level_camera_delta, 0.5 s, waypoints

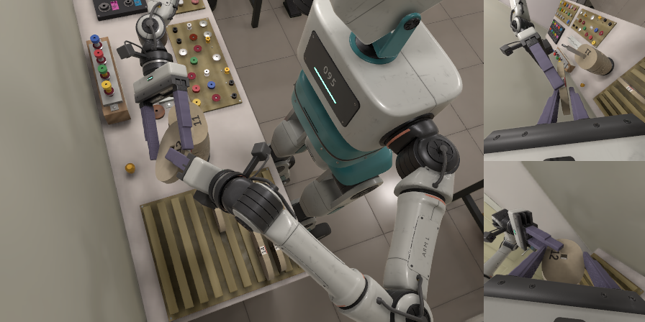R -91 697 322, 20 28 -94, -70 71 7, 94. L -71 690 299, -54 62 57, 71 70 -8, 25. Base. Camera 1057, 8 92 40, 100 -8 0

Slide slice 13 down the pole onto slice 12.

R506494557497488523496 L540516458502492485500 B500500500
